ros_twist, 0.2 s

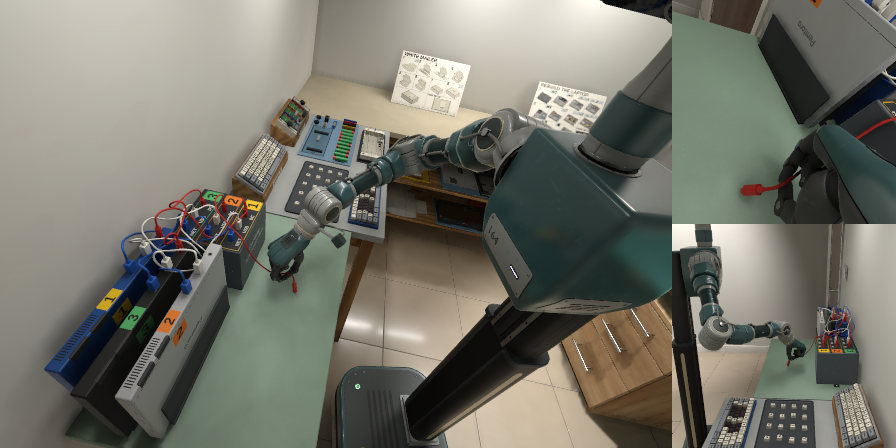R 443 -167 41, -4 7 -100, 85 53 0, 0, tips 16 42 107, 19 51 108, 7 45 63, -10 43 56, -22 42 51. Base. Camera 440 329 716, -14 -72 -68, -99 4 16

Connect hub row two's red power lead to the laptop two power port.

twist: {linear: {x: 0.018, y: -0.044, z: -0.042}, angular: {x: 0.07, y: 0.08, z: -0.09}}
gripper: {position: 0.000}
thumb: {thumb_x: 0.000, thumb_y: 0.000, thumb_z: 0.000}
index: {index_x: 0.000, index_y: 0.000, index_z: 0.000}
middle: {middle_x: 0.000, middle_y: 0.000, middle_z: 0.000}
ring: {ring_x: 0.000, ring_y: 0.000, ring_z: 0.000}
little: {little_x: 0.000, little_y: 0.000, little_z: 0.000}
cmd_vel: {linear: {x: 0.000, y: 0.000}, angular: {z: 0.00}}
